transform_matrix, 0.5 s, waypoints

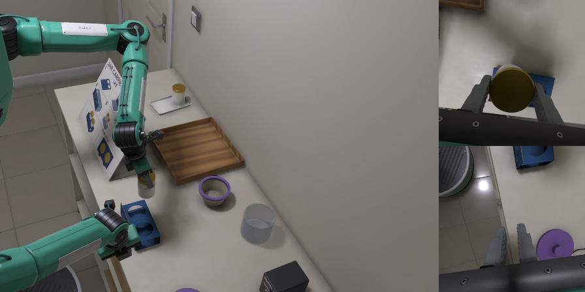R 565 -136 179, 5 29 -96, 81 55 21, 16. L 549 149 199, 22 15 -96, 56 -83 0, 58. Base. Camera 844 -870 1318, -5 74 -67, 98 16 10
right matrix: -0.588 0.807 0.051 0.565 0.783 0.552 0.288 -0.136 0.204 0.209 -0.956 0.179; gripper: 0.016
left matrix: 0.795 0.565 0.220 0.549 0.544 -0.825 0.153 0.149 0.268 -0.002 -0.963 0.199; gripper: 0.058
base: 0.000 0.000 0.000

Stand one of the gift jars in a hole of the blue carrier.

right matrix: -0.588 0.807 0.051 0.565 0.782 0.552 0.289 -0.137 0.205 0.210 -0.956 0.180
left matrix: 0.797 0.563 0.221 0.543 0.543 -0.827 0.148 0.071 0.266 0.002 -0.964 0.151; gripper: 0.048
